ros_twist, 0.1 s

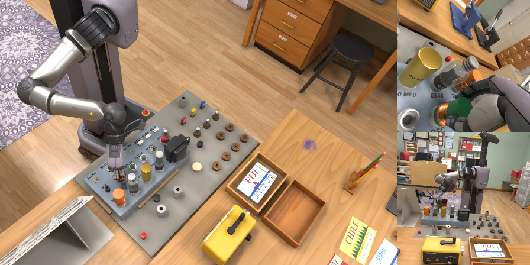R 377 -477 127, -2 -1 -100, 51 -86 0, 26, tips 13 20 104, 21 58 105, 5 60 105, -9 36 47. Base. Camera 733 -843 1089, -17 54 -82, 89 44 11

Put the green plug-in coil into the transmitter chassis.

twist: {linear: {x: -0.011, y: -0.003, z: -0.027}, angular: {x: 0.00, y: 0.00, z: 0.00}}
gripper: {position: 0.012}
thumb: {thumb_x: -0.020, thumb_y: -0.171, thumb_z: 0.070}
index: {index_x: 0.010, index_y: 0.080, index_z: 0.020}
middle: {middle_x: 0.010, middle_y: 0.089, middle_z: 0.030}
ring: {ring_x: 0.000, ring_y: 0.000, ring_z: 0.000}
cmd_vel: {linear: {x: 0.000, y: 0.000}, angular: {z: 0.00}}
